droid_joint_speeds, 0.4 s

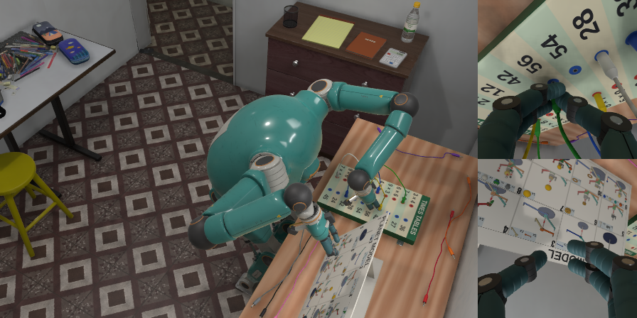R joints 147 131 -77 123 117 -93 -90, 368 -396 1079, 46 21 -86, -49 87 -5, 22, tips 0 -20 145, 12 19 146, -12 19 146. L joints 141 25 -104 111 -79 89 -113, 391 32 824, 20 47 -86, -77 62 16, 0, tips 0 6 144, 12 0 144, -12 -11 148. Torso joints 357. Base. Camera 488 -1174 2193, -33 61 -72, 88 48 0

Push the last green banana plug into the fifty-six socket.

[0.00, 0.00, 0.00, 0.00, 0.00, 0.00, 0.00, 0.83, 0.000, 0.000, 0.000, 0.000, 0.000, 0.000, 0.000, 0.000, 0.000, -0.09, -0.04, -0.05, -0.02, -0.06, -0.04, 0.02, 1.00, 0.000, -0.006, -0.003, 0.000, 0.005, -0.002, 0.000, 0.007, -0.004, 0.000, 0.000, 0.000, 0.000]
